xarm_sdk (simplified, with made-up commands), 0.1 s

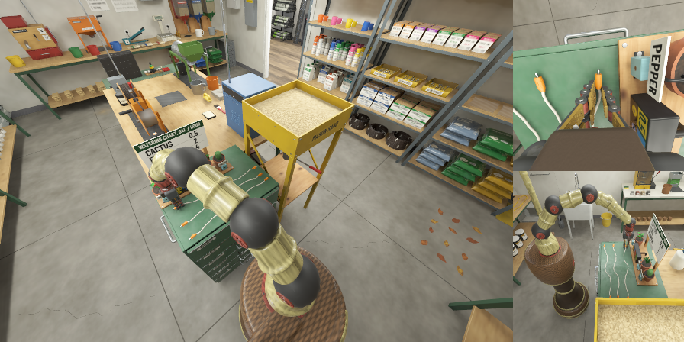R 709 167 23, 0 0 -100, 100 -7 0, 12. Base. Camera 42 145 906, 50 -42 -76, -63 -77 1
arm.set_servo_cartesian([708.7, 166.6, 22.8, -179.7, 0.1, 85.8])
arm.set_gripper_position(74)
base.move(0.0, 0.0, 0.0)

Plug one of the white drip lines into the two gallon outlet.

arm.set_servo_cartesian([709.2, 166.3, 48.5, -179.7, 0.1, 85.8])
arm.set_gripper_position(2)
base.move(0.1, 0.0, 0.0)
